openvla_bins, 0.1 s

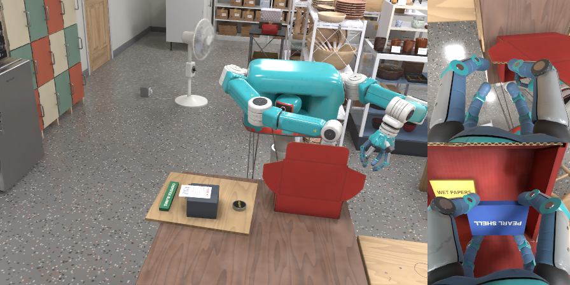R 417 150 1597, -5 89 44, 59 38 -71, 67, tips 0 -41 123, 41 0 123, 0 40 123, -40 0 123. L 543 73 1449, -29 84 46, -78 7 -62, 38, tips 0 26 123, 26 0 123, 0 -26 123, -26 0 123. Base. Camera 940, 4 -89 -45

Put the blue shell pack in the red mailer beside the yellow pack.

127 136 133 128 128 128 107 128 128 128 128 128 128 128 128 128 128 128 128 128 128 128 128 128 128 76 128 128 128 128 128 128 128 128 128 128 128 128 128 128 128
